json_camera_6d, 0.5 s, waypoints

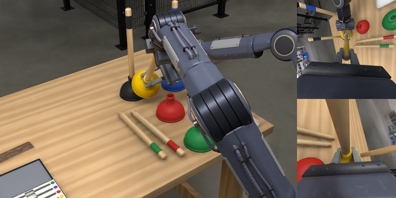R -8 -70 1433, -83 41 38, -37 -91 16, 31. L 25 -130 1172, -11 22 97, 19 96 -19, 21. Camera 869, -3 -83 -56
{"right": {"position": [-0.008, -0.070, 1.433], "rotation": [-0.411, 0.004, -0.911, -0.372, -0.914, 0.164], "gripper": 0.031}, "left": {"position": [0.025, -0.130, 1.172], "rotation": [0.975, -0.165, 0.148, 0.192, 0.962, -0.193], "gripper": 0.021}}

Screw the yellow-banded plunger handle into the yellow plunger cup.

{"right": {"position": [-0.008, -0.069, 1.433], "rotation": [-0.407, -0.005, -0.914, -0.368, -0.915, 0.169], "gripper": 0.022}, "left": {"position": [0.025, -0.130, 1.172], "rotation": [0.517, 0.846, -0.128, -0.849, 0.488, -0.204], "gripper": 0.000}}
